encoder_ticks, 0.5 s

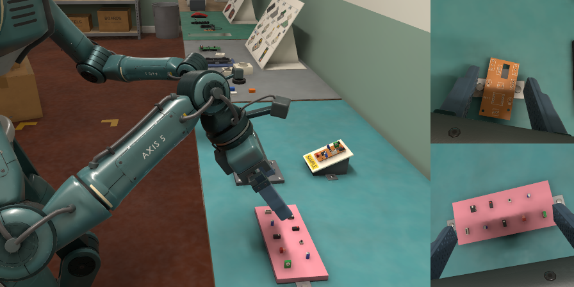R joints 15 29 -13 114 18 -89 -150, 504 -285 123, 55 -8 -83, -15 -99 0, 110. L joints 30 20 -43 89 -160 66 27, 564 103 36, 56 -17 -81, -27 -96 1, 52. Torso joints 451. Base. Camera 279 -791 494, 21 86 -46, 97 -23 1
2219,2381,1895,3347,2251,1034,340,110,2393,2273,1556,3056,225,2799,2350,52,451,0,0,2048

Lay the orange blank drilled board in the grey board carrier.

2219,2381,1895,3347,2251,1034,340,110,2387,2270,1553,3041,219,2782,2350,12,451,0,0,2048
